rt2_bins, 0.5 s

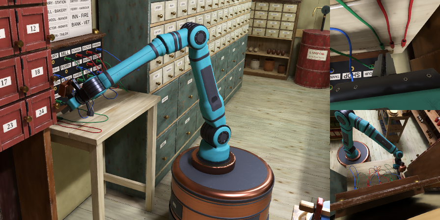R 661 560 57, 77 -2 -64, -4 100 -8, 7. Camera -355 1794 678, 35 -86 -36, -92 -39 4

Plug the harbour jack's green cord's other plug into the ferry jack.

0 129 122 123 135 128 129 236
